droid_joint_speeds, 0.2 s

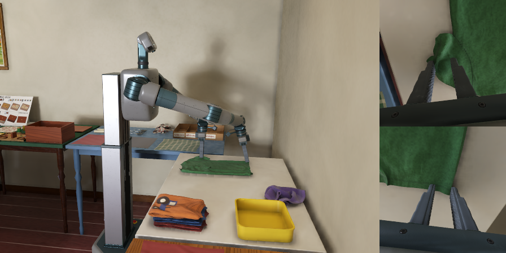R joints 73 -8 -100 55 -115 69 -110, 702 135 811, 26 0 -97, 0 100 0, 30. L joints 44 43 -74 128 54 -96 79, 403 184 810, 0 0 -100, 0 -100 0, 32. Torso joints 774. Base. Camera 539 -1867 1472, -10 97 -22, 99 11 2

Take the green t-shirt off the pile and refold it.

[-0.06, -0.04, -0.02, -0.12, -0.01, -0.07, -0.05, 0.76, -0.06, 0.00, -0.03, -0.06, -0.08, 0.07, -0.04, 0.75, 0.000, 0.000, 0.000, 0.00]
